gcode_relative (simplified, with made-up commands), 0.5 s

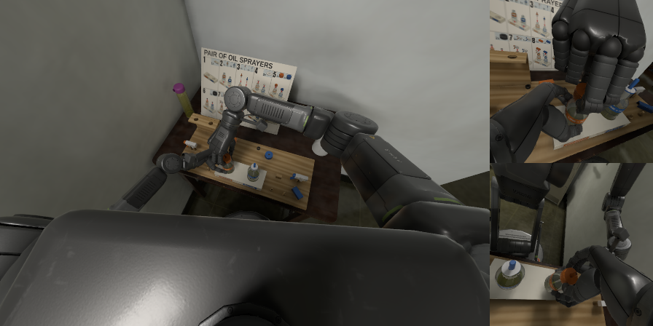R 339 93 885, 0 -1 -100, -81 58 -1, 29, tips 15 26 124, 24 70 125, 6 70 125, -10 41 57, -22 41 51. L 342 99 811, -19 -72 -67, -97 26 0, 40, tips 15 -18 125, 24 -72 126, 7 -72 126, -10 -43 56, -22 -42 51. Base. Head 4 64. Camera 56 6 1428, 44 3 -90, 6 -100 0

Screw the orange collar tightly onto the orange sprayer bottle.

T1 G91 G1 X-1.4 Y0.9 Z-0.3 A0.2 B-0.4 C-51.7 S13.6
T1 M100 (thumb) 0.8 7.0 -2.8
T1 M100 (index) -0.1 -2.9 -1.0
T1 M100 (middle) 0.0 -2.9 -1.9
T1 M100 (ring) 0.1 2.0 -0.8
T2 G91 G1 X0.0 Y0.0 Z0.0 A0.0 B0.0 C0.0 S25.2
